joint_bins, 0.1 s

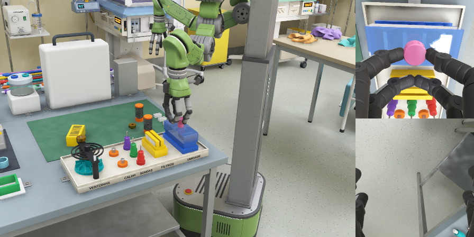R joints 0 -28 77 67 112 157 23, 442 -194 118, 0 0 -100, 1 100 0, 126, tips 18 -74 147, 18 74 147, -18 74 147, -18 -74 147. L joints 92 -20 78 54 120 146 -11, 63 601 114, -2 1 -100, -77 64 2, 22, tips 19 19 146, 18 -19 146, -18 -6 142, -18 6 142. Torso joints 696. Base. Camera -294 1670 650, 28 -86 -43, -94 -33 3

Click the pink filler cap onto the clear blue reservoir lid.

128 128 128 128 128 128 128 255 128 128 128 128 128 128 128 128 128 128 128 128 128 128 126 129 129 127 129 14 128 128 128 128 128 128 128 128 128 128 128 128 128 128 128 128
